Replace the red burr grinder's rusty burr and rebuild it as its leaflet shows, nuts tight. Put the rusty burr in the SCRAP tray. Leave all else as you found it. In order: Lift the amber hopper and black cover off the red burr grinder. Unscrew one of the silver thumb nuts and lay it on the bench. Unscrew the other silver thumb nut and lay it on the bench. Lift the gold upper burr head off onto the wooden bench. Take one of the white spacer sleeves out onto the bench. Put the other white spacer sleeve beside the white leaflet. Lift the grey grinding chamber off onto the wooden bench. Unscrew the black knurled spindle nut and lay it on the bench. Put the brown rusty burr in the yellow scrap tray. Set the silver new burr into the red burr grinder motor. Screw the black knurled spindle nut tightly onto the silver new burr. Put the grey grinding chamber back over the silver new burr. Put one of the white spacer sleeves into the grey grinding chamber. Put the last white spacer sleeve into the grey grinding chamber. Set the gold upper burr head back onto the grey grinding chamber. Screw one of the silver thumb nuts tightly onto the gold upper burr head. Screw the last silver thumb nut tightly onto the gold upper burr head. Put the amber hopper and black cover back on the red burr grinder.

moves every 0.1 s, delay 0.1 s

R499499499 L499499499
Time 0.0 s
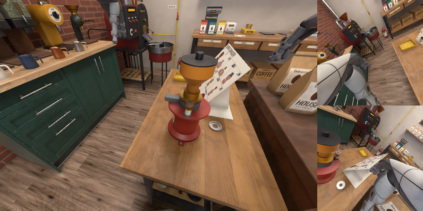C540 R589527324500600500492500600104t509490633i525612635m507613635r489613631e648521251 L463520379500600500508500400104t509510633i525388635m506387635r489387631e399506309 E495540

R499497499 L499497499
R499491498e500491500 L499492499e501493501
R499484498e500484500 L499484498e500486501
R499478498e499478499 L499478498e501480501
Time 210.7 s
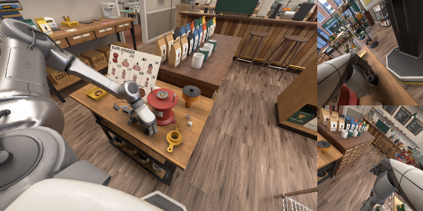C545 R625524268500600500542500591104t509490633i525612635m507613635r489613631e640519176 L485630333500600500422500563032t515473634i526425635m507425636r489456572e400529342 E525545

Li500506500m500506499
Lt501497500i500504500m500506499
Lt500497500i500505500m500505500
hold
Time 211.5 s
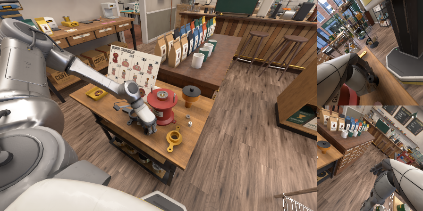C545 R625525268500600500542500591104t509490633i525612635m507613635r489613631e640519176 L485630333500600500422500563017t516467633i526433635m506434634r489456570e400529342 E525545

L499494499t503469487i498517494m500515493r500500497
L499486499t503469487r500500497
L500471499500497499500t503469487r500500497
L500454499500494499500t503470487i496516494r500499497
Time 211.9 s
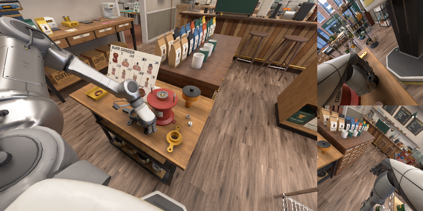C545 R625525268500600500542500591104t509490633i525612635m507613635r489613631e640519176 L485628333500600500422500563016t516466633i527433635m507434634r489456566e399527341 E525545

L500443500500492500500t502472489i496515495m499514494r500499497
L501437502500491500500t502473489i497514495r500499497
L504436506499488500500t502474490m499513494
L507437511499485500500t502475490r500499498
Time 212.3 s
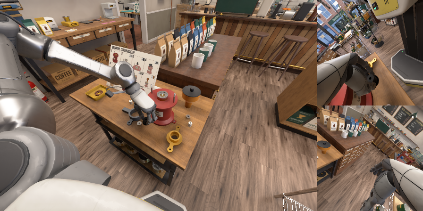C545 R625524268500600500542500591104t509490633i525612635m507613635r489613631e640519176 L485604334501600501416500554016t516466633i526433635m507433635r489455562e391516332 E525545

L514444521499482500500t502476491i497513495
L522457532499479499500t501476492m500512495r500498499
L529473541499476499500t501476492
L532489546500475499500t502475491
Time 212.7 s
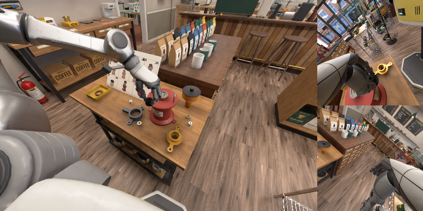C545 R625524268500600500542500591104t509490633i525612635m507613635r489613631e640519176 L493580345501600500403501525017t516466634i526433635m507434634r489453560e393508328 E525545

L529499542500479499500t502475491i498513496
L520503530501485499500t501475491
L511507516501490499500t501475491
L503512505t501476491
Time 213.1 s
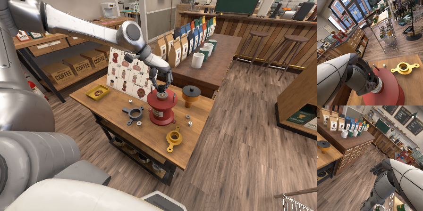C545 R625525268500600500542500591104t509490633i525612635m507613635r489613631e640519176 L503579360502600499400502499017t516466634i526433635m507434635r489453560e400505333 E525545

L499511501501498500500t501476491i498512496
L499505500t501477492m499511495
Lt501477492
Lt501477492
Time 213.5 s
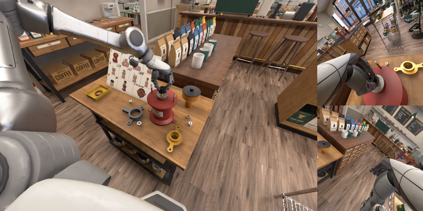C545 R625524268500600500542500591104t509490633i525612635m507613635r489613631e640519176 L505583362502600499400502495017t516466634i526433635m507434635r489453560e403505335 E525545

Lt501477492
L499502499t501478492
L499505500t501477492
L499507500t501477492
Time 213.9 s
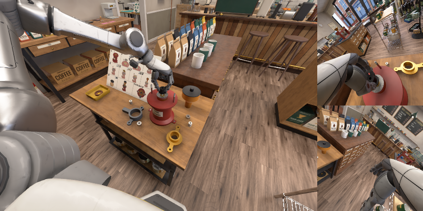C545 R625524268500600500542500591104t509490633i525612635m507613635r489613631e640519176 L505584362502600500400502495017t516466634i526433635m507434635r489453560e402506335 E525545

L499507500t501477491
L499506499t501477491
L499505499t501476491
L499504499t501475491i497513496m499512495
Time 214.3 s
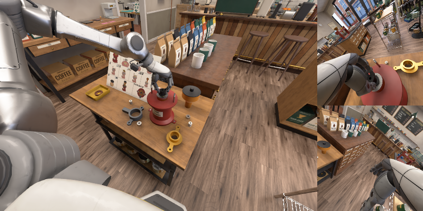C545 R625525268500600500542500591104t509490633i525612635m507613635r489613631e640519176 L505587362502600500400502495017t516466633i526433635m507434635r489453560e403507336 E525545

Lt501474490i497514495m499513494
Lt501474490
Lt501474491
Lt501474490
L499500500500508500500t501474490
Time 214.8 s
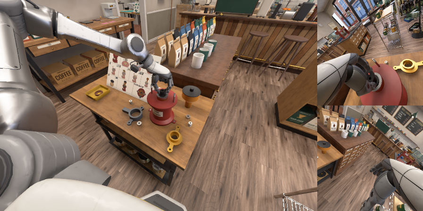C545 R625525268500600500542500591104t509490633i525612635m507613635r489613631e640519176 L505588362502600500400502495016t516466634i526433635m506434635r489453560e403507336 E525545

L500500500501521500500t501475491
L500500500501535501500t501475491m500512495
L500500500501547502500t500475491i498513495e526517522
L500501500500555501500t500476491
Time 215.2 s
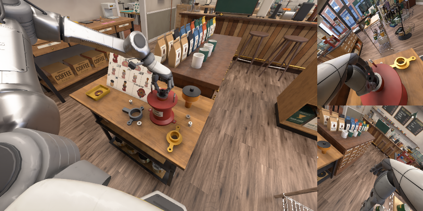C545 R625524268500600500542500591104t509490633i525612635m507613635r489613631e640519176 L505588362501600500403501524016t516466634i525433635m506434635r489453560e405513340 E525545

L500501500500558501500t500476491
L500500500500558501500t500476491e552509523
L500500500500558501500t500475490i498514495
L500500499500558501500t500474490
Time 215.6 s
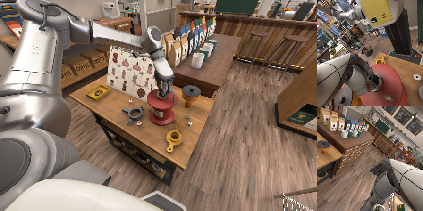C545 R625524268500600500542500591104t509490633i525612635m507613635r489613631e640519176 L505588362501600500454500589016t516466633i526433635m506434635r489453560e422518350 E525545

L500500499500558501500t500474490m500513494
L500500499501558501500t500474490e548496506
L500500499501558501500t500474490
L500500499501558501500t500475490e538484497
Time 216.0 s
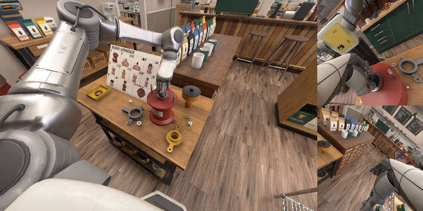C545 R625525268500600500542500591104t509490633i525612635m507613635r489613631e640519176 L505588362502600500538500592016t516466633i526433635m506434635r489453560e442519354 E525545

L500500499501557501500t499475490e535470490
L500500499502557501500t499475490e526467487
L499500499502558501500t499474490i497515495
L499500499501558501500t499474490e502481492
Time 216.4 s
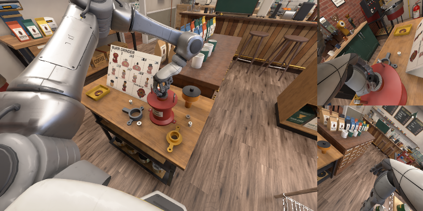C545 R625525268500600500542500591104t509490633i525612635m507613635r489613631e640519176 L505588362501600500598499521016t516466633i526433635m506434635r489453560e454506350 E525545

L499500499500558500500t499474490
L499500499500558500500t499474490
L499500499501557500500t499474490e475486492
L499500499501558500500t499474490e464493493
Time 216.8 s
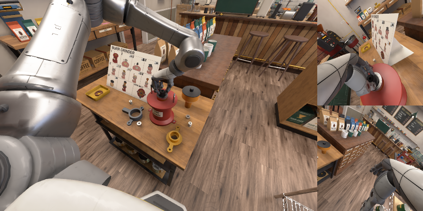C545 R625525268500600500542500591104t509490633i525612635m507613635r489613631e640519176 L505588362500600499585499447016t516466633i526433635m506434635r489453560e450501348 E525545

L499500499500558500500t499474490
L499500500500557499500t499475490
L498500500500557499500t499475490
L499500499500557499500t499474490i498514495e440511486
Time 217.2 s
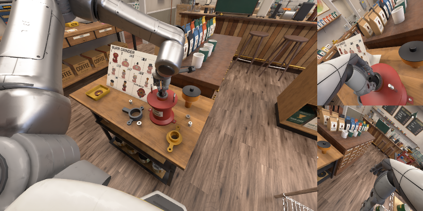C545 R625524268500600500542500591104t509490633i525612635m507613635r489613631e640519176 L505588362499600499514500401016t516466633i526433635m506434634r489453560e431499344 E525545

L499500499500555499500t499473490
L498500499500551499500t499473490
L498500499499542498500t498473490
L499500500499529498500t498474490
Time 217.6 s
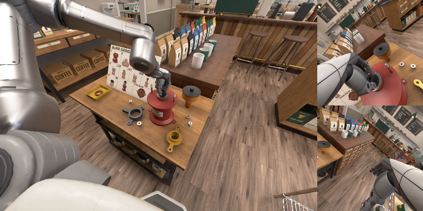C545 R625525268500600500542500591104t509490633i525612635m507613635r489613631e640519176 L505588361498600500437499422016t516466633i526433635m506434634r489453560e409505338 E525545

L499500500500513498500t498474490e493505498
Lt498474490
Lt498474490m500512495
L499500499499500500500t498474490
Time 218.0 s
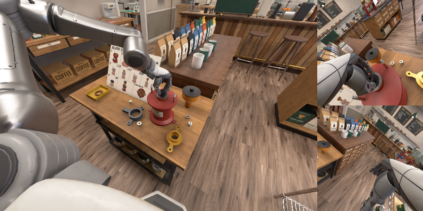C545 R625525268500600500542500591104t509490633i525612635m507613635r489613631e640519176 L505588362500600501419500441016t516466633i526434635m506434634r489453560e403508337 E525545

Lt498475491
Lt498475491
L499500499t498486496i498508498m500507498
L499500499500499500500t500499500i500501500m500501500
Lt500501500i500499500m500499500
